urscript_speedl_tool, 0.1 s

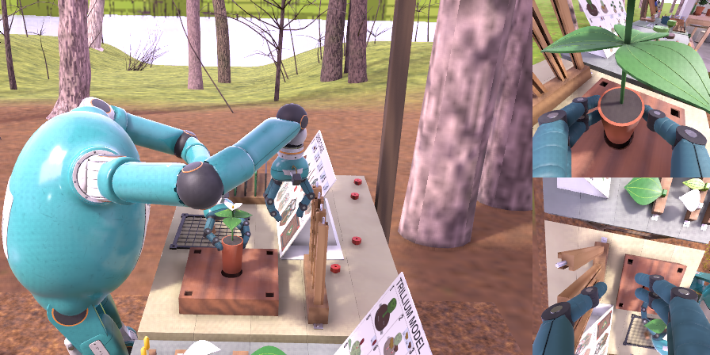R 66 678 1334, 0 100 -1, -98 0 -22, 38, tips 0 -28 146, 12 27 147, -12 27 147. L -78 837 1455, 34 50 -80, -91 -3 -40, 50, tips 0 33 145, 12 -34 147, -12 -34 146. Base. Camera 974, 1 40 92, 100 -2 0

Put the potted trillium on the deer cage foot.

speedl(in_tool([0.000, 0.000, 0.000, 0.00, 0.00, 0.00]), a=5) # right
rq_move(178) # right
set_thumb([0.000, 0.000, 0.000]) # right
set_index([0.000, 0.000, 0.000]) # right
set_middle([0.000, 0.000, 0.000]) # right
speedl(in_tool([-0.048, -0.005, 0.026, -0.01, -0.02, -0.02]), a=5) # left
rq_move(184) # left
set_thumb([0.000, 0.000, 0.000]) # left
set_index([0.000, 0.000, 0.000]) # left
set_middle([0.000, 0.000, 0.000]) # left
set_base([0.000, 0.000, 0.00])
